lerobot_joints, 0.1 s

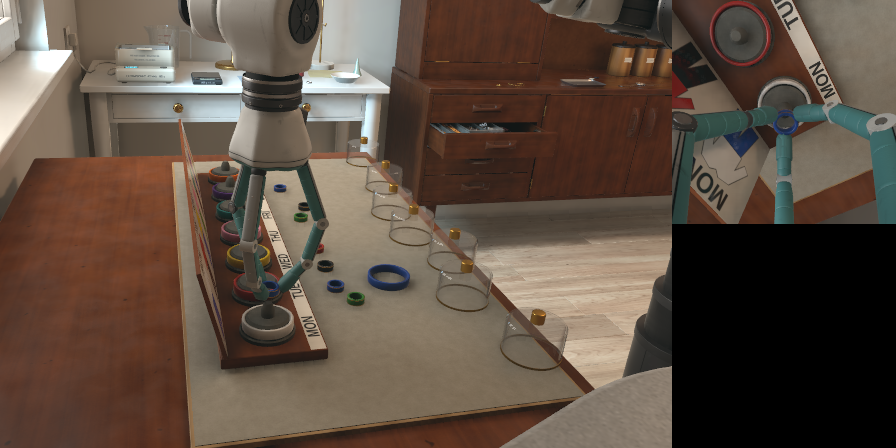R joints 105 22 -115 51 -70 79 104, 726 -138 85, 0 0 -100, -20 98 0, 18, tips 0 -13 198, 13 9 199, -15 9 199. Torso joints 266. Base. Camera 1024 429 438, -52 -76 -40, -84 54 6
{"j1.pos": 105.4, "j2.pos": 21.8, "j3.pos": -115.1, "j4.pos": 50.9, "j5.pos": -69.9, "j6.pos": 78.6, "j7.pos": 103.7, "grip.pos": 10, "thumb_x.pos": 0.0, "thumb_y.pos": -13.1, "thumb_z.pos": 198.5, "index_x.pos": 13.2, "index_y.pos": 8.5, "index_z.pos": 199.1, "middle_x.pos": -14.8, "middle_y.pos": 8.9, "middle_z.pos": 199.1, "t1.pos": 265.8, "forward.pos": 0.0, "left.pos": 0.0, "turn_left.pos": 0.0}

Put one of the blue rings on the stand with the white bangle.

{"j1.pos": 103.9, "j2.pos": 21.9, "j3.pos": -115.3, "j4.pos": 51.0, "j5.pos": -70.4, "j6.pos": 77.1, "j7.pos": 103.8, "grip.pos": 2, "thumb_x.pos": 0.0, "thumb_y.pos": -2.5, "thumb_z.pos": 195.2, "index_x.pos": -4.6, "index_y.pos": 1.1, "index_z.pos": 192.9, "middle_x.pos": 4.2, "middle_y.pos": -1.0, "middle_z.pos": 192.1, "t1.pos": 265.8, "forward.pos": -0.1, "left.pos": 0.0, "turn_left.pos": 0.0}
